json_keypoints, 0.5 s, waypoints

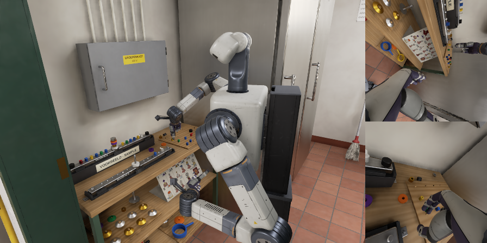R 510 -357 89, 3 -5 -100, 47 -88 6, 32, tips 15 23 124, 24 70 125, 6 70 125, -10 40 65, -21 39 59. L 215 -46 53, -29 -92 25, -64 38 66, 96, tips 15 12 123, 21 -106 124, 4 -106 125, -13 -107 122, -28 -104 102. Base. Camera -86 813 662, 38 -86 -34, -92 -39 -4
{"right": {"points": [507.3, -351.2, 208.5, 498.3, -334.1, 87.3, 522.6, -380.2, 90.2], "thumb": [15.0, 22.6, 123.8], "index": [23.6, 69.7, 125.0], "middle": [6.3, 70.0, 125.1], "ring": [-9.7, 40.1, 65.5], "little": [-21.3, 39.0, 59.2]}, "left": {"points": [249.9, 65.0, 22.4, 178.1, -23.6, 91.5, 252.7, -68.0, 14.6], "thumb": [15.0, 12.0, 123.1], "index": [21.1, -105.7, 124.2], "middle": [4.0, -106.2, 125.3], "ring": [-12.5, -106.9, 121.5], "little": [-28.1, -104.4, 102.2]}, "base": [0.0, 0.0, 0.000]}

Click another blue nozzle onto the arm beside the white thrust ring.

{"right": {"points": [480.6, -441.7, 189.8, 468.5, -435.1, 67.8, 514.6, -459.3, 73.1], "thumb": [15.0, 23.4, 123.6], "index": [23.6, 70.6, 124.9], "middle": [6.3, 71.0, 125.3], "ring": [-9.7, 40.1, 66.6], "little": [-20.9, 38.9, 59.7]}, "left": {"points": [249.8, 65.1, 22.5, 178.1, -23.5, 91.7, 252.7, -68.0, 14.7]}, "base": [0.0, 0.1, 0.000]}
